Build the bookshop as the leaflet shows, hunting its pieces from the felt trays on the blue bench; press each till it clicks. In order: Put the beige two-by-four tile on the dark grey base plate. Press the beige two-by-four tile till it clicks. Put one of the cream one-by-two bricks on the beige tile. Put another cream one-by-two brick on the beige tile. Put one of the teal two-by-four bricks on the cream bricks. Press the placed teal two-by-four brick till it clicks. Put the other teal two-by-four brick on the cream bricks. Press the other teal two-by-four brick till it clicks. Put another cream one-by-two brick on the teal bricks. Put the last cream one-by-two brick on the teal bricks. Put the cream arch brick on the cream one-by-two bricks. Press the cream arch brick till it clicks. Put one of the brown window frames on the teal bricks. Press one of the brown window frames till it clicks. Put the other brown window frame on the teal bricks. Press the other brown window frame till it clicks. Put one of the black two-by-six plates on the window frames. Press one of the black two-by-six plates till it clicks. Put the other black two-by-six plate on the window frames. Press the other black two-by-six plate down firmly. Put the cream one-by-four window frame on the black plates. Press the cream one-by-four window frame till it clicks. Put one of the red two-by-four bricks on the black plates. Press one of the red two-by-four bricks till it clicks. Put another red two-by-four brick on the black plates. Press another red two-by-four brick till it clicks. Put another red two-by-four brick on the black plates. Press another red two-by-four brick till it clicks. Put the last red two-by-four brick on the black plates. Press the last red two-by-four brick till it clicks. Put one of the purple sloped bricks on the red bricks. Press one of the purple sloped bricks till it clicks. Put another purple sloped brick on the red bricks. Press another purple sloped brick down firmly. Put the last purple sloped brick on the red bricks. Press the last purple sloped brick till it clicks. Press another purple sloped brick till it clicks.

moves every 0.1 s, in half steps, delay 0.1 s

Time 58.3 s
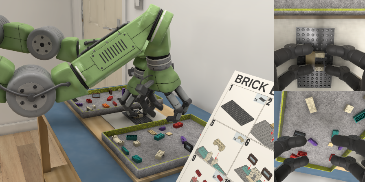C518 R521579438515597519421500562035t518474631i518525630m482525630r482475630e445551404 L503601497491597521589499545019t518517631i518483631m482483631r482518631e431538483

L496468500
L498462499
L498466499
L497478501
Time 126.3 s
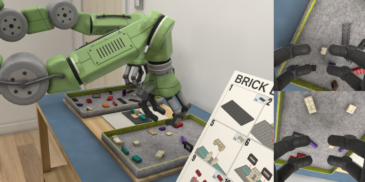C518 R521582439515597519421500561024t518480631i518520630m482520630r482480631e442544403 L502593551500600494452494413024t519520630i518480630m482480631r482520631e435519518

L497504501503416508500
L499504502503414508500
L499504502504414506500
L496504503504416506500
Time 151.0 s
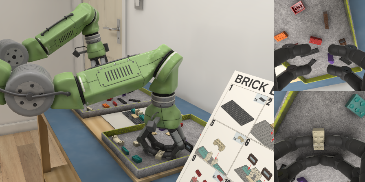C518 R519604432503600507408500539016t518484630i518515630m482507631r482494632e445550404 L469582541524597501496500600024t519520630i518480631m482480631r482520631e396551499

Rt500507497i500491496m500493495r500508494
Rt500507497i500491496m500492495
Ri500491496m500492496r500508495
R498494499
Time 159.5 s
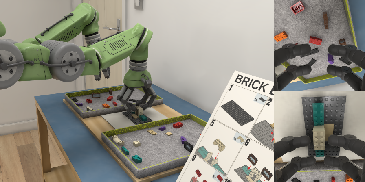C518 R502598499498600507411501455024t518480631i518520631m482516630r482485630e453542436 L469582541524597501496500600024t519520630i518480631m482480631r482520631e396551499

hold
R499496497
R499484497
R499472497498500499500t500503500i500497500m500498500r500503500
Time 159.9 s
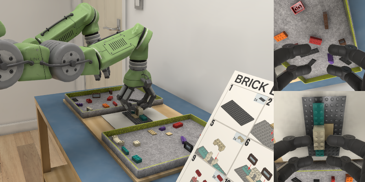C518 R502598499498600507411501455021t518482631i518518631m482518630r482482630e453542436 L469582541524597501496500600024t519520630i518480631m482480631r482520631e396551499

R496478498492500498500t500505500i500495500m500496500r500505500
R496492498487500498500t500505500i500495500m500496500
R497500496490500497500t500504500i500495500m500496500r500505500
Rt500503500i500495500m500496500r500505500
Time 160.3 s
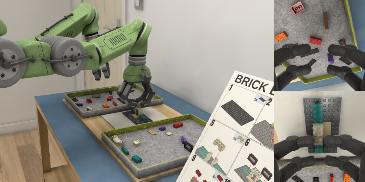C518 R501594499499600501411500455012t518486631i518514631m482515630r482486630e453539438 L469582541524597501496500600024t519520630i518480631m482480631r482520631e396551499

Rt500503500i500495500m500496500r500505500
R499500497t500503500i500495500m500496500r500505500
R499508497t500504500i500495500m500496500r500505500
R497518496t500504500i500495500m500496500r500505500
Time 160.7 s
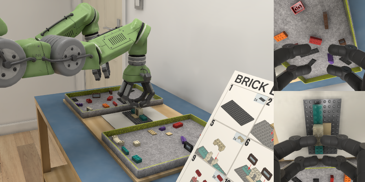C518 R502595498500600500411500455003t518490631i518509631m482511630r482491631e453539438 L469582541524597501496500600024t519520630i518480631m482480631r482520631e396551499

R496526495t500504500m500495500
R494532495t500503500m500495500
R495530493t500503501
R496526494
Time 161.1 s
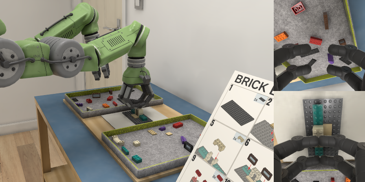C518 R501596499502600501411502455000t518493629i518506629m482507631r482494631e453540438 L469582541524597501496500600024t519520630i518480631m482480631r482520631e396551499

R497508496
R499490497t500495502i500505502m500504499r500496499
R499478497t500488502i500510501m500510499r500490499
R499468497t500486501i500513500m500513499r500487499
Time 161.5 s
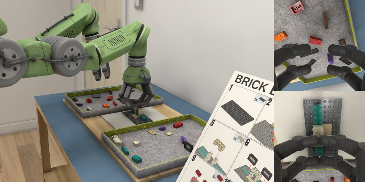C518 R502596499500600500411500455000t518492631i518508631m482508631r482492631e453539438 L469583541524597500496500600024t519520630i518480631m482480631r482520631e396551499

R496468498
R497474496t500496499
R499482497t500499499
hold
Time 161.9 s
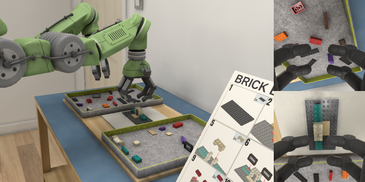C518 R501590498500600500411500455023t518480631i518519631m482519630r482481630e453537438 L469582541524597501496500600024t519520630i518480631m482480631r482520631e396551499

R500496500
hold
hold
hold
hold
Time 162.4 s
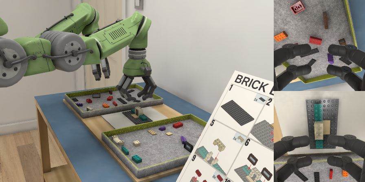C518 R502589499500600500411500455024t518480630i518520631m482520630r482480631e453536439 L469582541524597501496500600024t519520630i518480631m482480631r482520631e396551499

R504492479502510501500 L495506504500494509500t500497500i500503500m500503500r500497500
R511486461504520500500 L489518512497486519500i500503499m500503499r500497499
R520480436507532499500 L485532517496478525500t500494498i500508496m500508496r500491496
R524476418510542498500 L483540516497476528500t499500500i500501500m500501500r500499500
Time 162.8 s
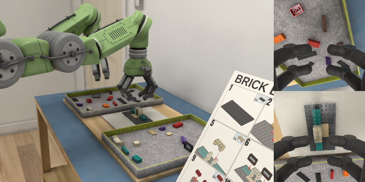C518 R503588495500600502408501461024t518480630i518520631m482520630r482480631e453536436 L468584543518598501492501600020t519518630i518482631m482482631r482518631e398550500

R529474400512552499500e486516432 L485538512499480524500t500497499i500505498m500506498r500494498
R532476390512556499500 L489530508500486518500t500501501i500498502m500498502r500502502
R533482387512560499500 L494516504500494509500
R534486385513560500500
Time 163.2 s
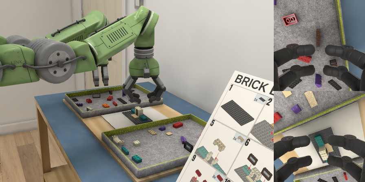C518 R509583477503599510400504494024t518480630i518520631m482520630r482480631e450539422 L465592546502600500478500598013t519515630i518486629m482486629r482514629e402548503

R536492386513560500500 L498498499
R534496389512560499500
R531500397510554498500
R527504408509548500500
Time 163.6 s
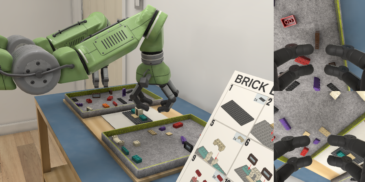C518 R516581454509598517407503536024t518480630i518520631m482520630r482480631e445541409 L464593546500600500477500597016t519516630i518484630m482484630r482516631e402548503

R521504432507536499500
R513504453504526500500
R506502476
R500500491500504500500
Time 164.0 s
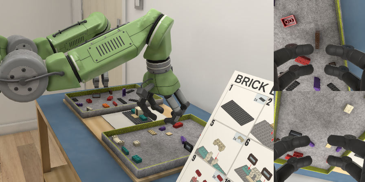C518 R521582440514597519420500560024t518480630i518520631m482520630r482480631e442543403 L464593546500600500477500597016t519516630i518484630m482483630r482516631e402548503

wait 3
R498500499
hold
R497500501
R497500501
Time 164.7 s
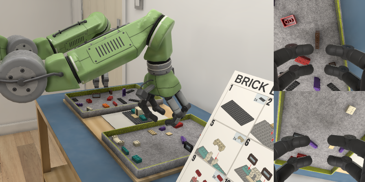C518 R521582439515597519421500562024t518480630i518520631m482520630r482480631e442543403 L464593546500600500477500597016t519516630i518484630m482483630r482516631e402548503

Re505528503
hold
hold
L500518496
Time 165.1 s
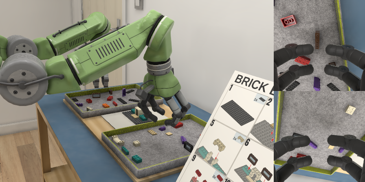C518 R521582439515597519421500562024t518480630i518520631m482520630r482480631e442545403 L464593546500600500477500597016t519516630i518484630m482483630r482516631e402548503

L501534494
L500538496
L499528497
L498516499
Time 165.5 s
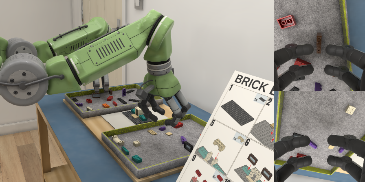C518 R521582439515597519421500562024t518480630i518520631m482520630r482480631e442544403 L465598545500600500478500597016t519516630i518484630m482483630r482516631e402551503

hold
L498500499
Lt500497500i500502500m500502500r500497500
Lt500495500i500505500m500505500r500495500
hold
